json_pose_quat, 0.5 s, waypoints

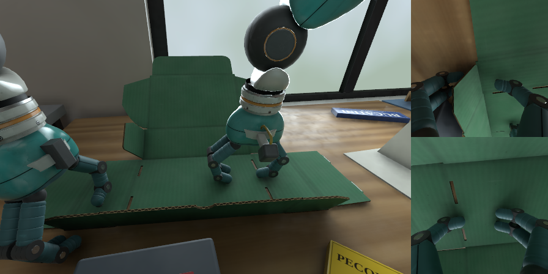R 462 -118 3, 9 4 -100, 6 100 4, 47, tips 0 -32 129, 12 33 131, -12 32 130. L 387 133 12, -2 -19 -98, 97 -24 3, 47, tips 0 33 129, 12 -32 131, -12 -32 131. Base. Head -7 29. Camera 196 -11 247, 87 -11 -49, -13 -99 0
{"right": {"position": [0.462, -0.118, 0.003], "rotation": [0.044, 0.032, 0.998, 0.019], "gripper": 0.047, "thumb": [0.000, -0.032, 0.129], "index": [0.012, 0.033, 0.131], "middle": [-0.012, 0.032, 0.130]}, "left": {"position": [0.387, 0.133, 0.012], "rotation": [0.070, 0.785, 0.611, -0.065], "gripper": 0.047, "thumb": [0.000, 0.033, 0.129], "index": [0.012, -0.032, 0.131], "middle": [-0.012, -0.032, 0.131]}, "base": [0.000, 0.000, 0.000], "head": [-0.125, 0.513]}

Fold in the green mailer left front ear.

{"right": {"position": [0.461, -0.120, -0.008], "rotation": [0.044, 0.032, 0.998, 0.014], "gripper": 0.051, "thumb": [0.000, -0.035, 0.132], "index": [0.012, 0.037, 0.135]}, "left": {"position": [0.444, 0.110, 0.025], "rotation": [0.115, 0.910, 0.393, -0.057], "thumb": [0.000, 0.033, 0.130], "middle": [-0.012, -0.031, 0.131]}}
